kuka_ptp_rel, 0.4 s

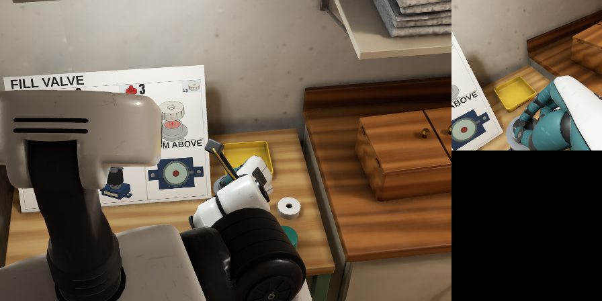R joints -9 13 118 -14 -62 88, 452 -321 168, 60 28 -75, 42 -91 0, 1, tips 15 35 124, 16 57 126, 6 44 68, -10 40 59, -21 40 54. Torso joints 459. Base. Camera -419 7 1187, 66 -24 -71, -34 -94 0

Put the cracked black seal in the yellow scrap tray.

PTP_REL {A1 1.55, A2 2.39, A3 1.30, A4 3.01, A5 -2.79, A6 -1.25}
GRIP(0.0)
SET_middle({middle_x 0.1, middle_y 0.2, middle_z -3.0})
SET_ring({ring_x 0.1, ring_y 0.5, ring_z -1.3})
SET_little({little_x -0.8, little_y 0.8, little_z -1.7})
